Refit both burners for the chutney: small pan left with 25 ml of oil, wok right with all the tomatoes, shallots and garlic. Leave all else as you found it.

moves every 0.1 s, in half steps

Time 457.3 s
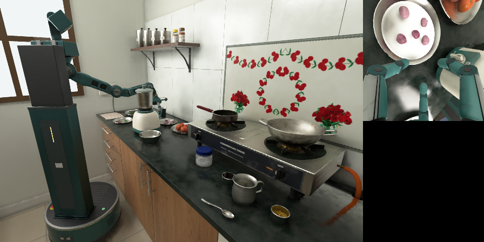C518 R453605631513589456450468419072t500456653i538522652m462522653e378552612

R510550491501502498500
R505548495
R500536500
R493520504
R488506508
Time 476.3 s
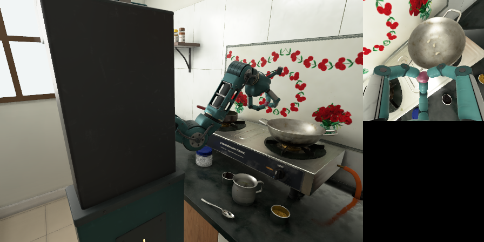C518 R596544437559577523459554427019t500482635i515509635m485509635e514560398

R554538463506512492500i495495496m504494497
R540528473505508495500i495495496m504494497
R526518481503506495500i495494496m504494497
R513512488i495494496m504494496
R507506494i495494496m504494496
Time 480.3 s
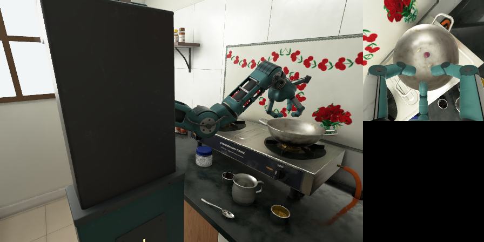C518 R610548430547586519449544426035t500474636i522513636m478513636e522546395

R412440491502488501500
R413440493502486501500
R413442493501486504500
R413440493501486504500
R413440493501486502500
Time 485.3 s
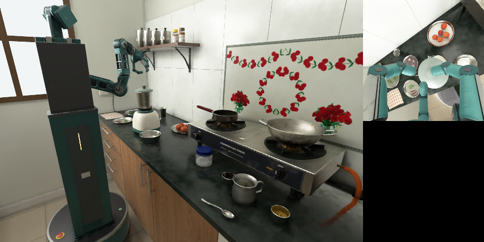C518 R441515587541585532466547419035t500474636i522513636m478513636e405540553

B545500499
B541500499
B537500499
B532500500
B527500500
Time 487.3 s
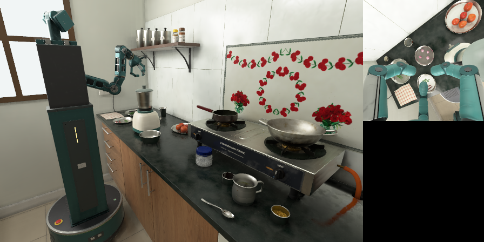C518 R427526626533590528462540417035t500474636i522513636m478513636e383545589

R510590545494500510500
R509592541494500510500
R509594539496500509500
R509596539496500509500
R509596539494500510500
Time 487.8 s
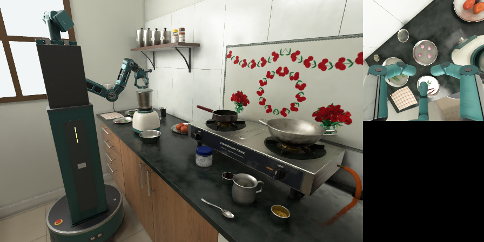C518 R429552637524594524458532415035t500474636i522513636m478513636e374558594

R507594540494500510500
R508594537496500509500
R508594537496500509500
R509596539496500509500
R507596540496500509500
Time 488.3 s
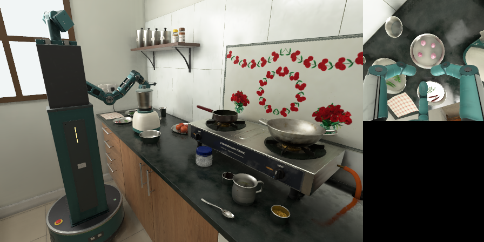C518 R431578648514597519456524414035t500474636i522513636m478513636e368564597

R509596539494502510500
R508592537494502508500
R507584535496500507500
R506574529498500507500
R506556523499500504500
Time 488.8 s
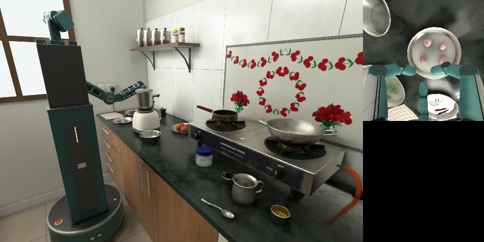C518 R433602657506599514453515413035t500474636i522513636m478513636e367563601

R505538517501500502500
R503522512501500502500
R502514506
R501506504500500500500
hold
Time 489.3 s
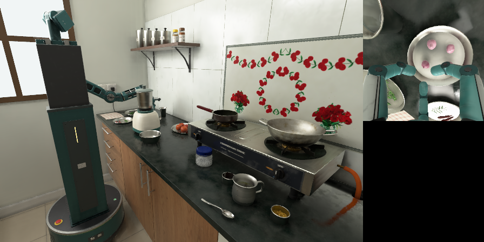C518 R434608660504599513453513413035t500474636i522513636m478513636e367561603

R500498500
hold
hold
hold
R498520499
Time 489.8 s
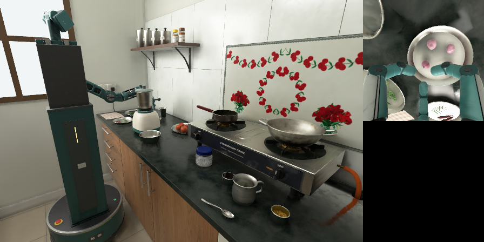C518 R434608660504599513453514413035t500474636i522513636m478513636e367561603

R496540499
R496552499
R496552501
R497544503
R499534502
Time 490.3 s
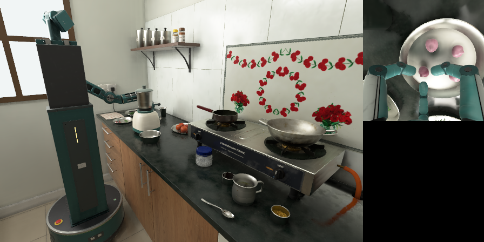C518 R433620660504599513453513413035t500474636i522513636m478513636e366562602

R501520502
R500512500
R500506500
hold
hold
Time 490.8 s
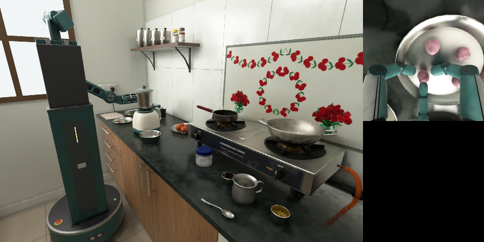C518 R433624660504599513453514413035t500474636i522513636m478513636e367562603

Rt500504500i498499500m502499500
R500502500t500506500i496498500m504498500
hold
Rt500504500i496498500m504498500
Rt500503500i496498500m504498500
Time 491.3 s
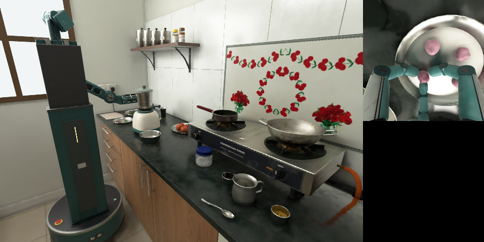C518 R433624660504599513453514413025t500480636i518510636m481511636e367562603

Rt500503500m504498500
Rt500503500i496498501m504498500
Rt500500499i499499500m501499499
R500502500t500501498i496498498m504498497
Rt500504497i494496495m507496495
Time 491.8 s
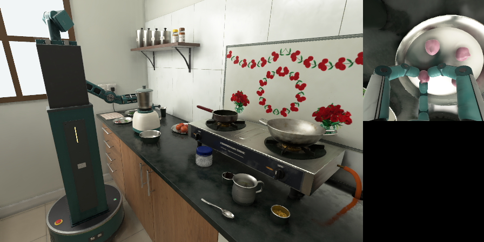C518 R433624660504599513453514413021t500481636i516509636m484509637e367562603

Rt500505497m507496495
Ri493496496m508495495
hold
Rm507496496
hold
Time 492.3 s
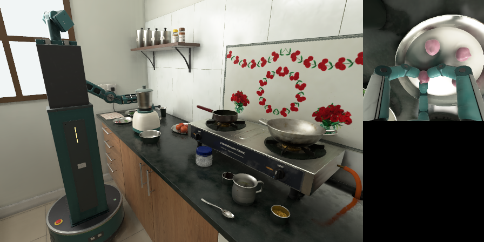C518 R433624660504599513453514413018t500482635i515509635m485509636e367562603

R500496500
R499476498
R499452496
R497426490501500498500
R494408485
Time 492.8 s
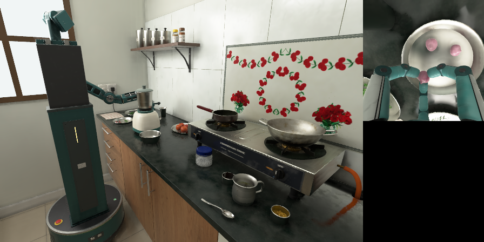C518 R433615660505599514453514413018t500482635i515509635m485509636e366564601

R492398479503500495500
R493400475504500491500
R492402471504502491500
R490402470504502491500
R489400468505500488500
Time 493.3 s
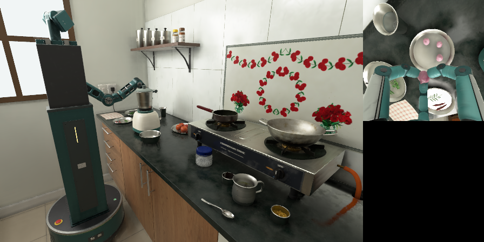C518 R431588653513598518454522414018t500482635i515509635m485509636e365567599

R491400465505500488500
R491402465505500488500
R491402467505502488500
R492400469505502488500
R490400470505500488500
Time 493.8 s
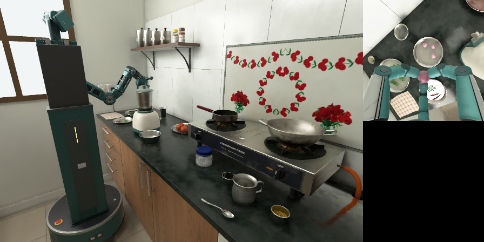C518 R428561644525594523456532416018t500482635i515509635m485509636e369563597

R489400468505500488500
R489402468506500490500
R491402467506500490500
R491402467505502488500
R490404463505502488500
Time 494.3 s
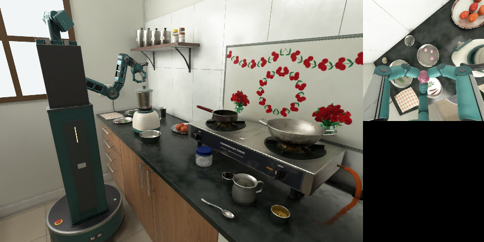C518 R426535636535589527460541418018t500482635i515509635m485509636e377552596

R487406460505500488500
R484414450505500486500
R482422443505502486500
R482446441505502488500
R483472446506500490500t500504498i494495496m506495495
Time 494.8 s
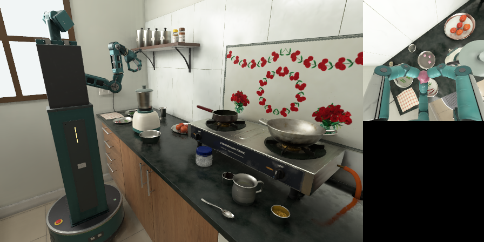C518 R422513622546583531465550421018t500482635i515509635m485509636e385540589

R491492467i494495496m506495495
Ri494495496m506495496
R501500502i494495496m506495496
Ri494495496m506495496
Ri494495496m506495496
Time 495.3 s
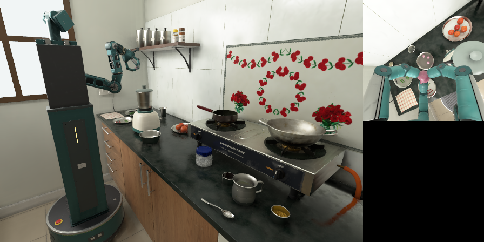C518 R421512618548582532466551421018t500482636i515509635m485509636e386540585

Ri494495496m506495496 B498500500
Ri494495496m506495496 B493500500
Ri494495496m506495496 B487500500
Ri494494496m506495496 B482500500
R503500495i494494496m506495496 B477500500
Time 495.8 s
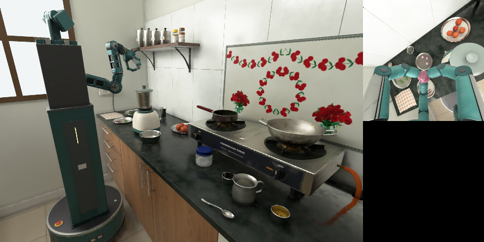C518 R424512614548582532466551421018t500482636i515509635m485509636e389540581

Ri494494496m506495496 B472500501
Ri494494496m506495496 B468500501
Ri494494496m506495496 B463500501
Ri494494496m506495496 B459500501
Ri494494496m506495496 B454500502
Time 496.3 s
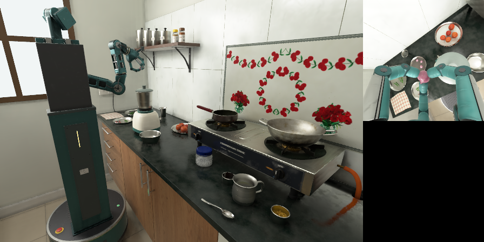C518 R434512600548582532466551421018t500482636i515509635m485509636e399540566

Ri494494496m506495496 B450500502
Ri494494496m506495496 B446500501
Ri494494496m506495496 B443500501
Ri494494496m506494496 B439500502
Ri494494496m506494496 B436500502
